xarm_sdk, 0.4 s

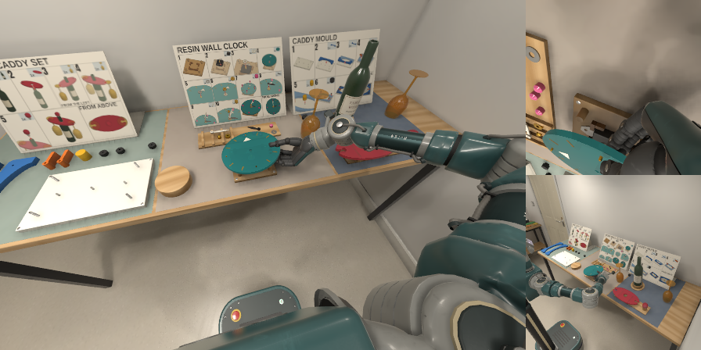R 539 -155 76, 38 92 1, 0 1 -100, 2, tips 15 38 124, 19 54 124, 4 55 124, -12 55 121, -27 54 108. Base. Head -14 53. Camera 125 -22 492, 59 -14 -80, -24 -97 0
arm.set_servo_cartesian([538.5, -155.3, 75.6, -89.4, 0.3, -22.5])
arm.set_gripper_position(16)
arm.move_thumb(14.7, 37.7, 123.5)
arm.move_index(19.4, 54.1, 124.1)
arm.move_middle(4.2, 54.8, 124.0)
arm.move_ring(-12.0, 54.8, 120.7)
arm.move_little(-27.1, 54.2, 108.1)
base.move(0.0, 0.0, 0.0)
head.move(-13.7, 52.8)

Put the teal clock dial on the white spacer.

arm.set_servo_cartesian([538.3, -155.0, 60.8, -89.4, 0.4, -22.5])
arm.set_gripper_position(0)
arm.move_thumb(21.0, 78.5, 97.6)
arm.move_index(19.4, 33.1, 113.4)
arm.move_middle(4.6, 46.6, 120.7)
arm.move_ring(-11.7, 52.3, 119.8)
arm.move_little(-27.2, 54.2, 108.1)
head.move(-13.6, 52.7)
